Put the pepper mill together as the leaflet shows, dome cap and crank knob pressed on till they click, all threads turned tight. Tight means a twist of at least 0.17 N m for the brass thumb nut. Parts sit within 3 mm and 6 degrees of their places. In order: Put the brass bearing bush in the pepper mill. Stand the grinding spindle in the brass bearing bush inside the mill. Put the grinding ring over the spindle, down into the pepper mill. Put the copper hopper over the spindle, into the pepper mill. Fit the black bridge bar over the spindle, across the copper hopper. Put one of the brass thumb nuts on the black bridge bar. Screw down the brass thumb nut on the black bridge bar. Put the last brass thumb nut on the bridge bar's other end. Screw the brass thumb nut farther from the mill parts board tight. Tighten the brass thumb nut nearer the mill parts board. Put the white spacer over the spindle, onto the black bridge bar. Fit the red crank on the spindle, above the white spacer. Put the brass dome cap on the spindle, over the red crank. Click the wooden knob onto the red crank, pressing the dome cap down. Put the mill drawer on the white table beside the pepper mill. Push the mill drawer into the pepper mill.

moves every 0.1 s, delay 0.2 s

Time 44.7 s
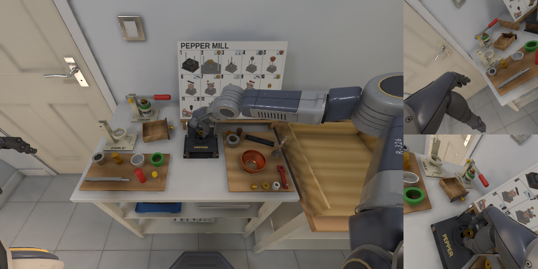C549 R500621361500600499442501581009t515530624i515563625m506545562r490543556l478542551e585548310 L381595306500600500499500400096t515512623i521394624m504394625r487393622l472396602e387601231 E500549

R500505498499500501500
R501505499499500501500
R501505499
R501504499t503514497
R501504499
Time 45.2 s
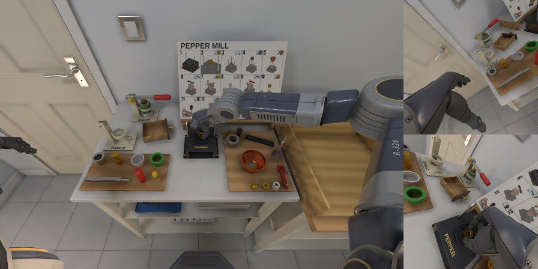C549 R500624361499600497442501581009t515530624i515563625m506545562r490543556l478542551e586550310 L381595306500600500499500400096t515512623i521394624m504394625r487393622l472396602e387601231 E500549

R501505499
R500505499
R500503499
hold
hold
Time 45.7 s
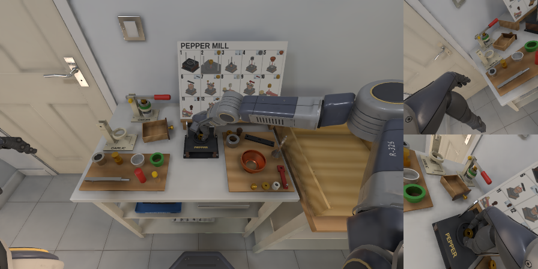C548 R500626361499600498442501581010t516529625i515563625m506545562r490543556l478542551e585551310 L381595307500600500499500400096t515512623i521394624m504394625r487393622l472396602e387601231 E500549

R501500499
hold
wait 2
R501499499
hold
hold
